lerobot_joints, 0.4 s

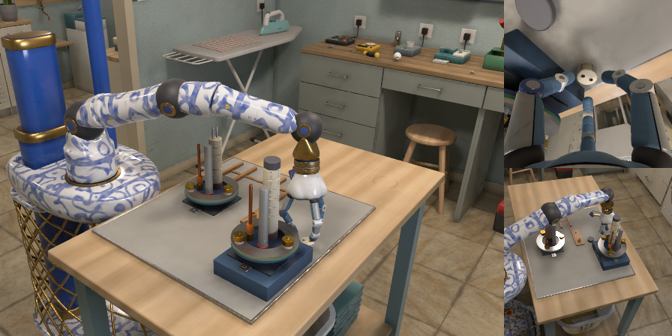R joints -8 64 21 39 -28 73 -1, 719 132 887, 15 -10 -98, 91 41 10, 46, tips 0 -31 147, 27 15 147, -27 15 146. Torso joints 487. Base. Camera 1201 -725 1538, -54 71 -45, 79 61 1
{"j1.pos": -7.6, "j2.pos": 64.0, "j3.pos": 20.5, "j4.pos": 39.4, "j5.pos": -27.9, "j6.pos": 72.7, "j7.pos": -1.2, "grip.pos": 32, "thumb_x.pos": 0.0, "thumb_y.pos": -31.1, "thumb_z.pos": 147.0, "index_x.pos": 27.1, "index_y.pos": 15.4, "index_z.pos": 147.0, "middle_x.pos": -26.8, "middle_y.pos": 15.4, "middle_z.pos": 146.4, "t1.pos": 487.1, "forward.pos": 0.0, "left.pos": 0.0, "turn_left.pos": 0.0}

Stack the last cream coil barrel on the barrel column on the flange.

{"j1.pos": -7.0, "j2.pos": 64.3, "j3.pos": 20.1, "j4.pos": 42.7, "j5.pos": -28.1, "j6.pos": 68.6, "j7.pos": -0.2, "grip.pos": 32, "thumb_x.pos": 0.0, "thumb_y.pos": -31.1, "thumb_z.pos": 147.0, "index_x.pos": 26.4, "index_y.pos": 14.8, "index_z.pos": 146.9, "middle_x.pos": -26.9, "middle_y.pos": 15.4, "middle_z.pos": 146.4, "t1.pos": 487.0, "forward.pos": 0.0, "left.pos": 0.0, "turn_left.pos": 0.0}
